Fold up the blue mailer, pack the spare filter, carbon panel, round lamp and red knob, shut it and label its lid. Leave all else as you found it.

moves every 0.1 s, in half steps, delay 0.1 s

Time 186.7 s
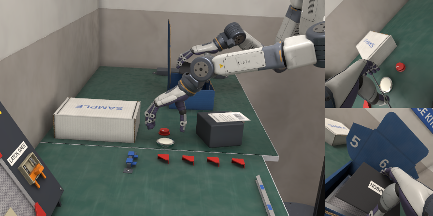C519 R535600652471596501404471500096t515479618i522611622m504610624r488610620l472602604e632593701 L510615539500600500596500471079t515500624i521406625m504407626r488406622l473405607e606541503

hold
R500500502500500500500
Rt499508502i499485505m500496501r500494502
R496522502500498498500
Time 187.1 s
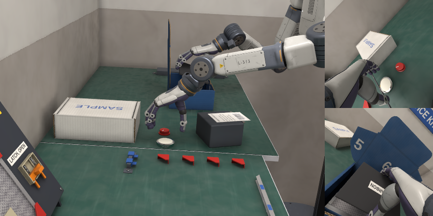C519 R535600652470596500404470500096t515479618i522611622m504610624r488610620l472602604e632593701 L510614539500600500596500471079t515500624i521406625m504407626r488406622l473405607e606541503

R495560505500496496500
R493584505501496490500
R490584503500498482500
R490566499499500476500
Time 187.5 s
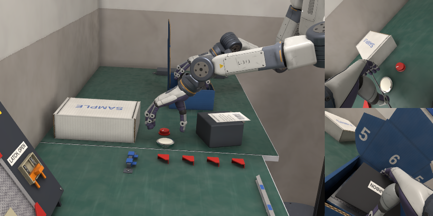C519 R534614653478597499403478498096t516479618i522611622m504609624r488609620l472602604e634593702 L510614539500600500596500471079t515500624i521406625m504407626r488406622l473405607e606541503

R492548499501500476500
R494532499501500480500
R496528500500500480500
R498522500500500484500
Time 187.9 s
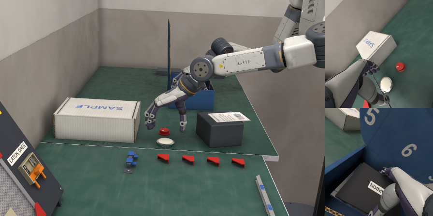C519 R533623653494600500400494498096t516479618i522611622m504609624r488609620l472602604e628593699 L510615539500600500596500471079t515500624i521406625m504407626r488406622l473405607e606541503

hold
R500504500
hold
hold
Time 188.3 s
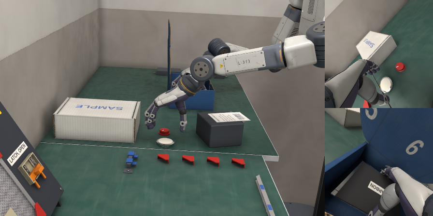C519 R533624653496600500400496498096t516479618i522611622m504609624r488609620l472602604e627592699 L510614539500600500596500471079t515500624i521406625m504407626r488406622l473405607e606541503

Rt497508503i499488503m501497500r500496501
Rt498502501i500496501m500499500r500499500
Rt500499499i500501499m500501499r500501499l500501499
Rt500497498i500504498m500503498r500503498l500503498
Rt500496497i500505497m500505497r500505497l500506496
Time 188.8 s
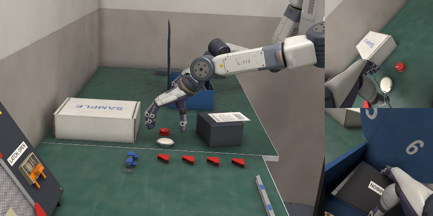C519 R533625653497600500400497498096t515477617i521612621m504611623r487611620l472602603e627592699 L510615539500600500596500471079t515500624i521406625m504407626r488406622l473405607e606541503

Rt500493495i500510493m500511493r500509494l501510493
Rt497497497i500507494r500509494l500510493
Rt500500499i500504497m500505497l500509493
R500496500m500504498
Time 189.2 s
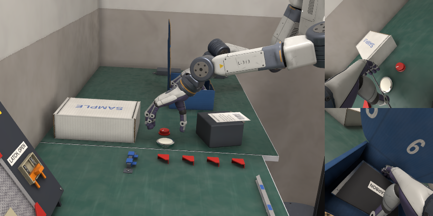C519 R533625653497600500400497498096t514473614i522621615m504618618r487620614l472613596e627592699 L510615539500600500596500471079t515500624i521406625m504407626r488406622l473405607e606541503

R500486500500500504500l500503497
R500478500501500508500t501503502i499497501m500500499
R500482500t500504502
R500492500499500504500t500499500i499500500m500501500
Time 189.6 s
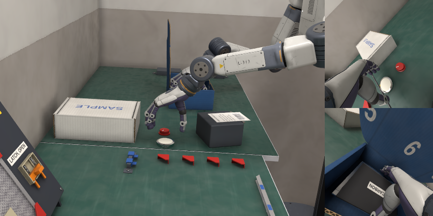C519 R533622653494600500400494498096t515475615i521619615m504620616r487621612l472616594e628593699 L510615539500600500596500471079t515500624i521406625m504407626r488406622l473405607e606541503

Ri500502500
Rm500501500
hold
hold
hold
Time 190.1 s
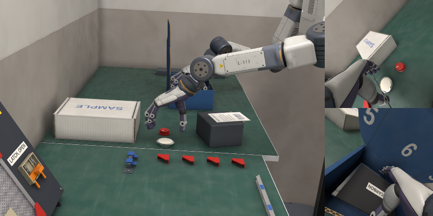C519 R533622653493600499400493498096t515474615i521620616m504620616r487621612l472615594e628593699 L510615539500600500596500471079t515500624i521406625m504407626r488406622l473405607e606541503

R502502500
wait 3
R502482500500500514500e514500512
R506458501499500528500e531504518
R512426500499500536500e537504520 L500500500
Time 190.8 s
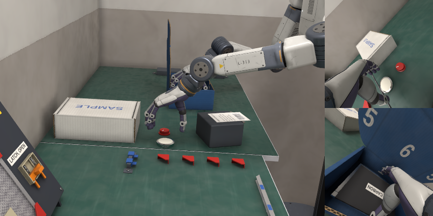C519 R533618653484599500401484498096t515474615i521620616m504620616r487621612l472615594e631593701 L510615539500600500596500471079t515500624i521406625m504407626r488406622l473405607e606541503

R516408502500500532500e528504517
R512408517501500522500e511496523
R508424535499498510500 L498500498
R500450568500496500500
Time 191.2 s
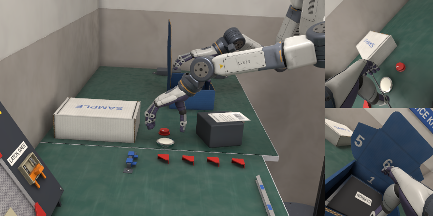C519 R535600656467594499406467498096t515474615i521620616m504620616r487621612l472615594e635592706 L510615539500600500596500471079t515500624i521406625m504407626r488406622l473405607e606541503

R496472593501492492500
R493482608501492490500
R494482610501490490500
R493484608500490488500 L500500498
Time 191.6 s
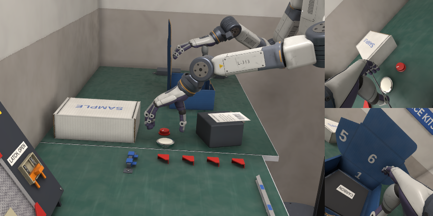C519 R535595677473596498404473492096t515473615i521620616m504620616r487621612l472615594e635585724 L510614539500600500596500471079t515500624i521406625m504407626r488406622l473405607e606541503

R493484608500492488500
R491484608501492490500
R491484608503490490500
R489484608502490488500
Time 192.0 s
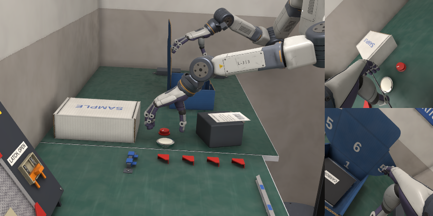C519 R534592699481598498403481485096t515473615i521620616m504620616r487621612l472615594e637574741 L510615538500600500596500471079t515500624i521406625m504407626r488406622l473405607e606541503

R490484600500492488500
R494490563 L500500498
R497496523500498498500
hold
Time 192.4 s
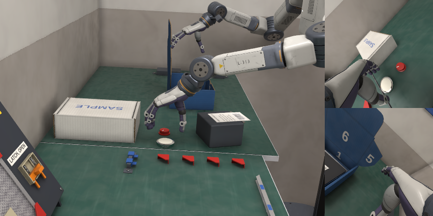C519 R533590713486599497403486481096t515473615i521620616m504620616r487621612l472615594e637565749 L510614538500600500596500471079t515500624i521406625m504407626r488406622l473405607e606541503

hold
hold
hold
L500524502
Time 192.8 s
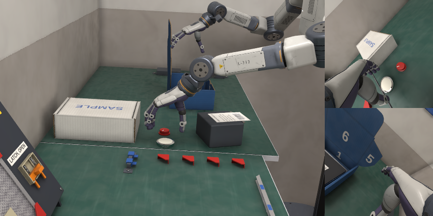C519 R533590713486599497403486481096t515473615i521620616m504620616r487621612l472615594e637565749 L510614538500600500596500471079t515500624i521406625m504407626r488406622l473405607e606541503

L500548502
R500500500 L500556502
L500542498
L500530500
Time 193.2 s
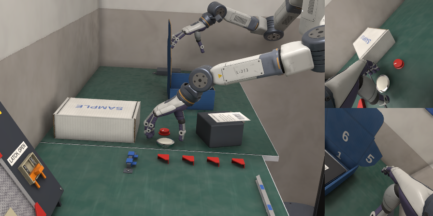C519 R533590713486599497403486481096t515473615i521620616m504620616r487621612l472615594e637565749 L510625538500600500596500471079t515500624i521406625m504407626r488406622l473405607e604545506

L500518500
L500510500
hold
hold
